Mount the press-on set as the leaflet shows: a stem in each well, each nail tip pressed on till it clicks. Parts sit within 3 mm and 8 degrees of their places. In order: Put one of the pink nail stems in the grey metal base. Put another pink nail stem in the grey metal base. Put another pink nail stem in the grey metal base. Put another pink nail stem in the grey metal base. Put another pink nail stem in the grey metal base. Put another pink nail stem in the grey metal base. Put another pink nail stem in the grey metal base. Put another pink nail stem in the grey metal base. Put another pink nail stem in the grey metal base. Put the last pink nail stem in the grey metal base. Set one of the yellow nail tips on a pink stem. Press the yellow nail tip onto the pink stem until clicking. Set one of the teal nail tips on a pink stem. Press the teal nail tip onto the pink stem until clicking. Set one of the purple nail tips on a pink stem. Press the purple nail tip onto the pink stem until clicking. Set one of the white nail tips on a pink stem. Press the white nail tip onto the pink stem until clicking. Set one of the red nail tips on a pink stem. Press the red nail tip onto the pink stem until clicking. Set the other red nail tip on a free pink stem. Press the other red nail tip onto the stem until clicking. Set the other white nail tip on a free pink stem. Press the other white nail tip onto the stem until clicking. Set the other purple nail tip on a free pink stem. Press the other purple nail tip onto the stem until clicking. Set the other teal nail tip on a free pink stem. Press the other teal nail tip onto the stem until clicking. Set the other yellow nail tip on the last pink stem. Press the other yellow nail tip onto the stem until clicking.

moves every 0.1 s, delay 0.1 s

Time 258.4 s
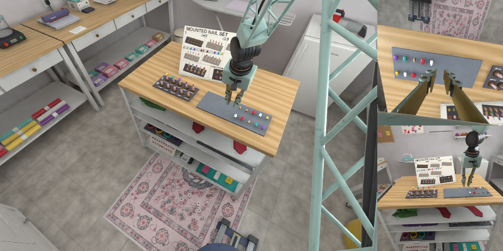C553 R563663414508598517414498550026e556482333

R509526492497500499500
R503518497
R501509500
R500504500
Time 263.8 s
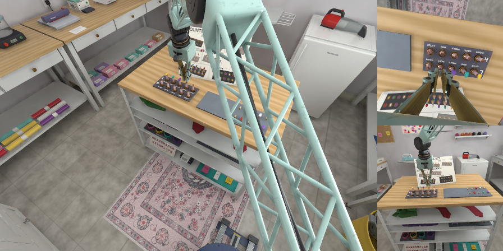C553 R500667470509598515414500551011e519526358

R500509500
R500506500
R500505500
R500503500
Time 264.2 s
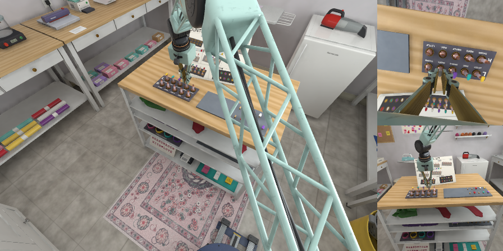C553 R501672470509598515414500551011e518528359

R500502500500500500515
R500502500
hold
hold
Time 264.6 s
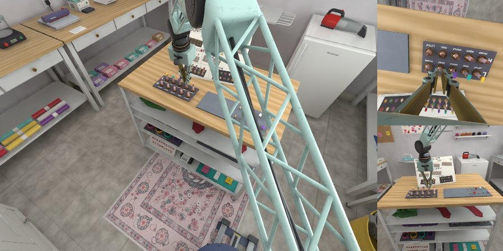C553 R500672470509598515414500551016e518528359

hold
hold
hold
R501493502
R502487504
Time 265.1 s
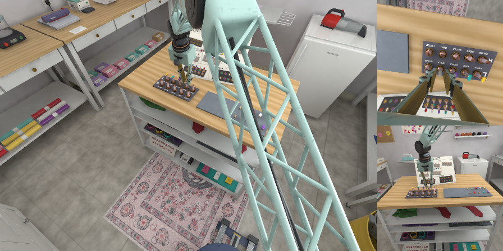C553 R501672470509598515414500551027e518528359

R504487507
R505492509
R504498507
hold
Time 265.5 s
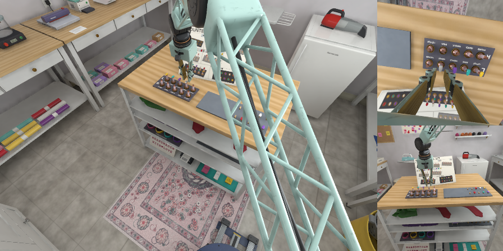C553 R502667473509599515414500551027e520528359

hold
R500500499500500500474
R500500500
R500500500
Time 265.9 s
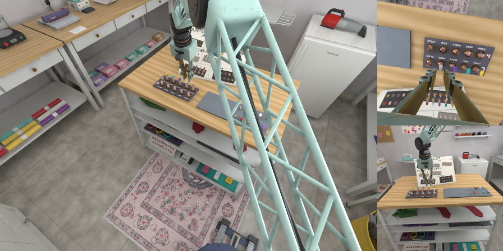C553 R502667474509599515414500551014e520528360

hold
hold
hold
R500501500
R500503500
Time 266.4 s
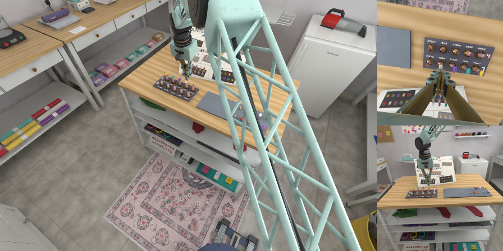C553 R502667474509599515414500551000e520528360

R500505500
R500506500
R500504500
R500502501
